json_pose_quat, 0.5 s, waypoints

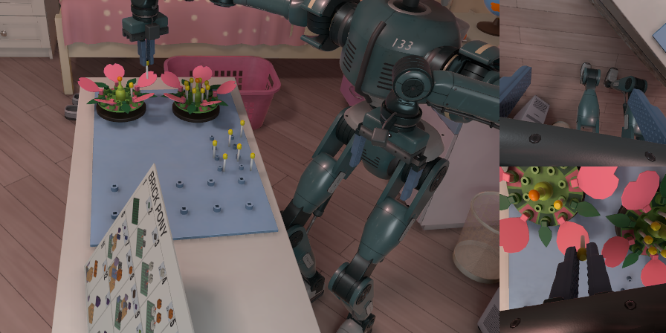R 445 -488 182, -1 1 -100, -100 4 1, 11. L 409 252 257, 0 0 -100, 0 -100 0, 110. Base. Camera 1157 624 858, -57 -55 -61, -74 66 10
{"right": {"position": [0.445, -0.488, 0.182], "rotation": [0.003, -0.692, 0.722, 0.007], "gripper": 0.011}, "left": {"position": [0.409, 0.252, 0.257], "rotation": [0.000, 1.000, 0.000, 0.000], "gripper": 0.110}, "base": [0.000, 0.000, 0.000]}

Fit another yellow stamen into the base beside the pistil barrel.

{"right": {"position": [0.460, -0.555, 0.135], "rotation": [0.000, -0.720, 0.694, 0.000], "gripper": 0.000}}
